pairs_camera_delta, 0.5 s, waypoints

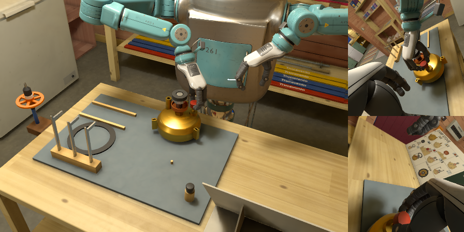R 73 -46 1108, -1 77 64, 41 58 -70, 22, tips 15 27 124, 21 63 125, 4 64 125. L 239 -100 1015, -1 77 64, 98 -12 17, 50, tips 15 -14 124, 21 -79 125, 4 -79 125. Base. Camera 792, 1 -77 -64

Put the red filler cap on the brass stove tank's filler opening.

R: position x=-2 y=+4 z=+6 rotation rx=+0.2 ry=-0.1 rz=+0.0 grip=-14 thumb thumb_x=+1 thumb_y=+11 thumb_z=-2 index index_x=-1 index_y=-6 index_z=-2 middle middle_x=+0 middle_y=-5 middle_z=-2 | L: position x=+0 y=+0 z=+0 thumb thumb_x=+0 thumb_y=+0 thumb_z=+0 index index_x=+0 index_y=+0 index_z=+0 middle middle_x=+0 middle_y=+0 middle_z=+0 | base forward=+0 left=+0 turn_left=+0.0
